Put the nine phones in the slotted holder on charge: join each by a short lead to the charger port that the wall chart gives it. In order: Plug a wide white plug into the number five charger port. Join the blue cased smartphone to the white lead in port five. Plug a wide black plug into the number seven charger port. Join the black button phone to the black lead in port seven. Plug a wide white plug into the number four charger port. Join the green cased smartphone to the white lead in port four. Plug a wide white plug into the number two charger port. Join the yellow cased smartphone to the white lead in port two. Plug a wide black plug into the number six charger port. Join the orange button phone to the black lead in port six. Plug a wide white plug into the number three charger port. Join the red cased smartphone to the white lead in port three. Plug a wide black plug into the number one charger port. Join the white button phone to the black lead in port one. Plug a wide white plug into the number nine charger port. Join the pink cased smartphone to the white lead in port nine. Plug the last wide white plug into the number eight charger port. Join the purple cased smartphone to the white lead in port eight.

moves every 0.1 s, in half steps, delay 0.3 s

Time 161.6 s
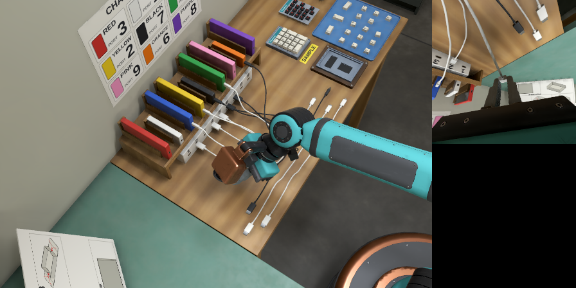C561 R500765373438578492528513405015

R493474556502544511500
R490478561502544513500
R485482562500544512500
R483488566499544514500
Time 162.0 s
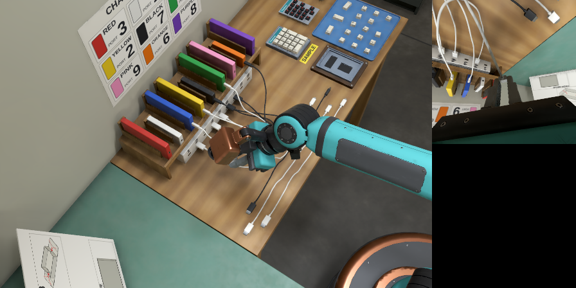C561 R499760383435575511500514401015

R480492567499544516500
R479498571496542518500
R477504573496540520500
R476524577494540519500
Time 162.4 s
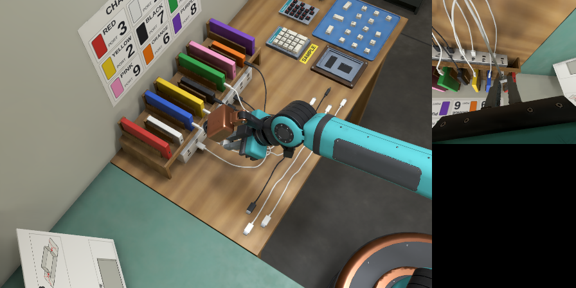C561 R496758394434571526475512404015

R475544574493538517500
R478570559492528511500
R480590539491516502500
R486604520494508499500
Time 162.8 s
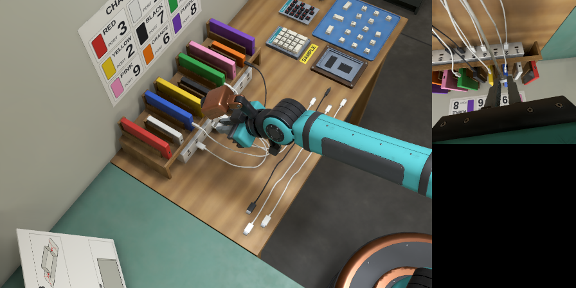C561 R491763409435564541448503415015

R488604510
R488596508
R486580509
R486562509
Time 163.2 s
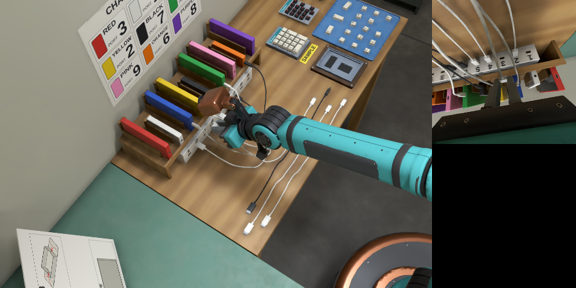C561 R488779413437565543444500417015

R488542508
R493522503
hold
hold
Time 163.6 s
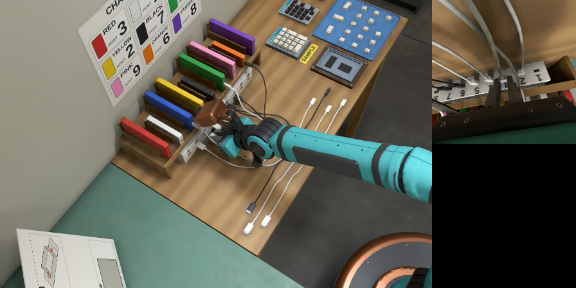C561 R485792415437565543444500417015

hold
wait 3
R496498501500500498500
R493498505498500498500
R491498506
